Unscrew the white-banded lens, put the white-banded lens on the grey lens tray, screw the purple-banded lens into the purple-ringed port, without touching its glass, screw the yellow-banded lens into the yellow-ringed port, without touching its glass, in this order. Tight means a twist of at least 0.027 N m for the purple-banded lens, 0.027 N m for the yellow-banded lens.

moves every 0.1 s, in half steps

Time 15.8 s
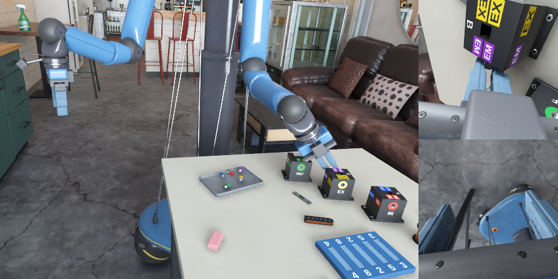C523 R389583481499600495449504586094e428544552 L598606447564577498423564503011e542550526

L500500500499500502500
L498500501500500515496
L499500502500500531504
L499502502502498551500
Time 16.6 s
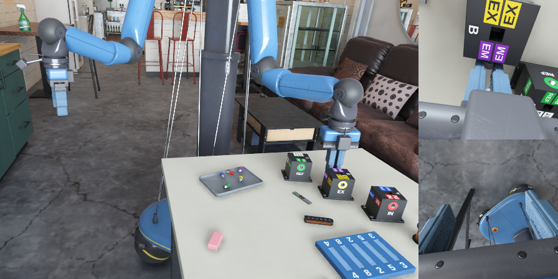C523 R389583481499600495449504586094e428544552 L597606447504600500400504504011e551548515

L497500503503500572500
L497500503504500567500
L497500503503500563500
L499500502502500553500
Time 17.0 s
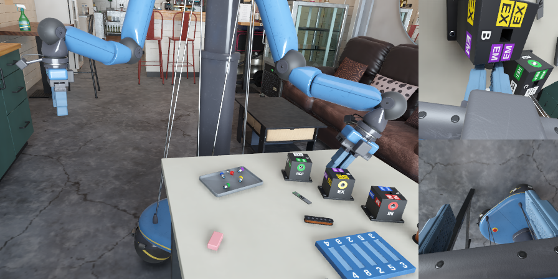C523 R389583481499600495449504586094e428544552 L596606448448585501415448504011e569541503

L499498504503498541500
L500498506502498522500
L501498510
hold
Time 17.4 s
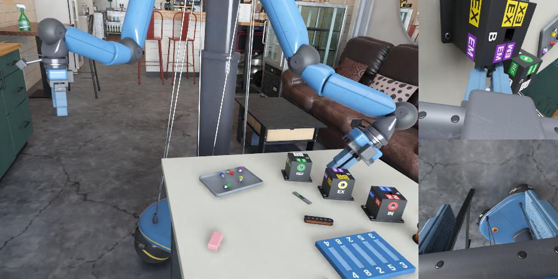C523 R389583481499600495449503586094e428544552 L596606448436577501423436503011e577536499

hold
hold
L500500506502502501500
L501500502502502501510
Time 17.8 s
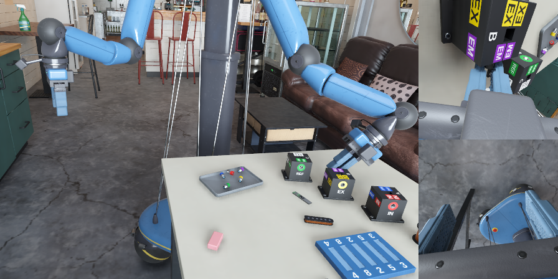C523 R389583481499600495449504586094e428544552 L596606448435576501424435503011e577535498

L501500502502500499508
hold
hold
L502500499501502496500
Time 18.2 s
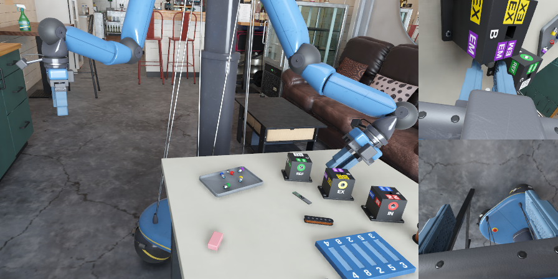C523 R389583481499600495448504586094e428544552 L596606448436577501423436502019e578535498

L501502498501502479500
L499502498500500461500
L498502501500500446500
L500500500499500436500
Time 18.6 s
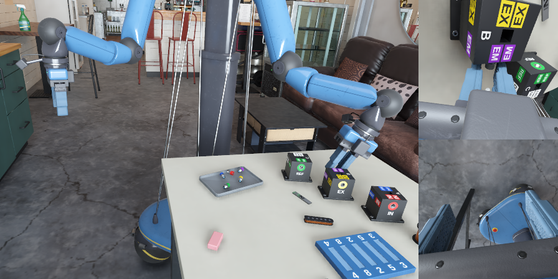C523 R389583481499600495449504586094e428544552 L596606447464593502407464503019e566542504

L502502499498500426500
L504502501498500418500
L504500501499500411500
L506498500498500409500
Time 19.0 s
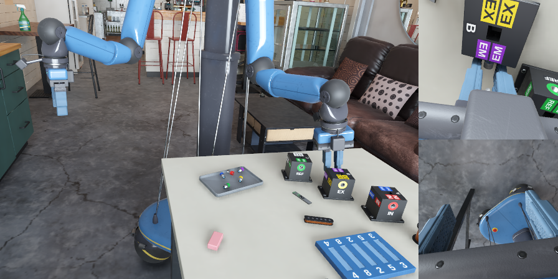C523 R389583481499600495449504586094e428544552 L597606448527596500404527503019e548549518

L504496499498500418500
L502498499497500435500
L502500499499502457489
hold
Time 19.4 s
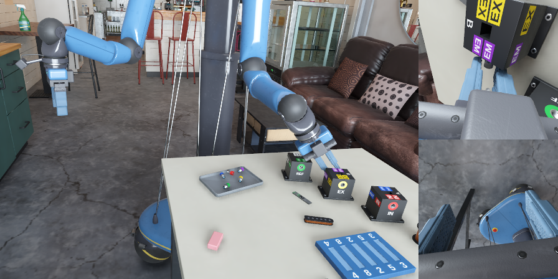C523 R389583481499600495448504586094e428544552 L597606447563578498422563503019e542550526

hold
L502500499500500500500
hold
L500500500
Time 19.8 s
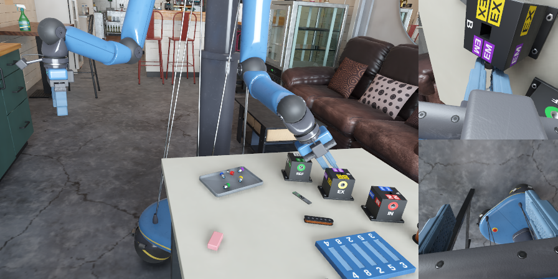C523 R389583481499600495449504586094e428544552 L598606447564577498424564503011e542550526

L500500500500498506500
L500500500500498523496
L499502502501500541504
L499502502501500556500
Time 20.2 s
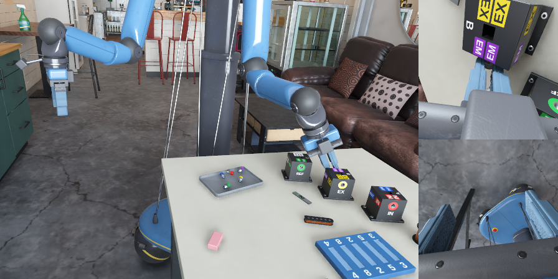C523 R389583481499600495448504586094e428544552 L597606447550587498413550503011e543550524

L499502502501500566500
L497502503502500570500
L497502503503498572500
L497502503503498572500
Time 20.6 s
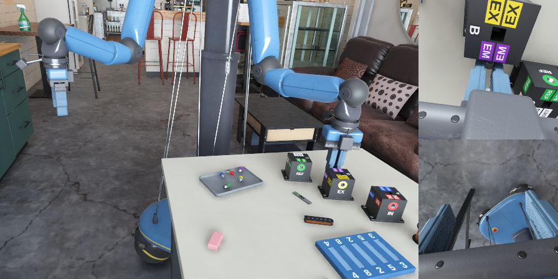C523 R389583481499600495449504586094e428544552 L596606448491600500400491503011e553548514

L497502503502500570500
L497500503502500568500
L498500501502500562500
L498500501501500549500
